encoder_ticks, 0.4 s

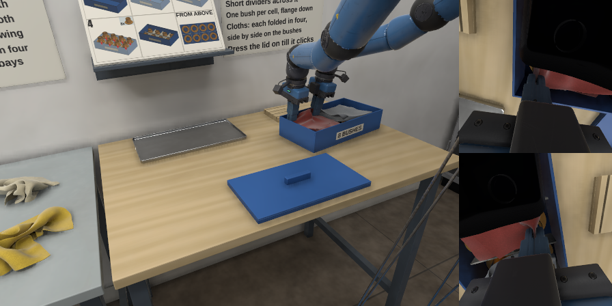R joints -15 46 27 6 -64 -83, 662 -38 78, 11 12 -99, 99 10 12, 5. L joints -15 39 41 -1 -72 -69, 650 70 80, 13 -1 -99, -99 -10 -13, 3. Torso joints 842. Base. Camera -256 649 500, 83 -30 -47, -36 -93 -5
1876,2570,2350,2113,1315,1098,5,1880,2486,2516,2034,1224,1260,3,842,0,0,2048

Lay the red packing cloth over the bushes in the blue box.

1877,2585,2354,2111,1290,1101,16,1880,2486,2517,2033,1223,1260,0,842,0,0,2048
